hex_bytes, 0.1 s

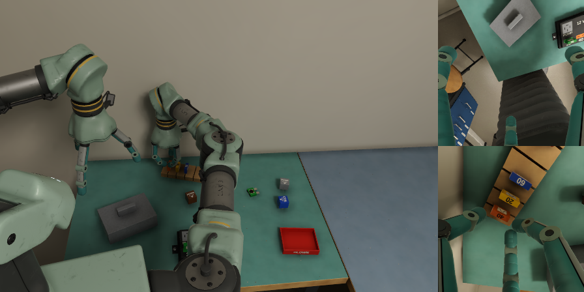R -112 840 879, 0 100 0, -15 0 -99, 27, tips 0 -45 147, 9 5 147, -9 5 147. L -232 609 624, 0 100 0, 95 0 30, 142, tips 0 82 147, 71 -41 147, -71 -41 147. Camera 903, 4 66 75, 100 -6 0

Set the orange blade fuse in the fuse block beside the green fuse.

7FB801850800800800CE7800800800800800800800800800800800800800800800000800800800800800800800800800
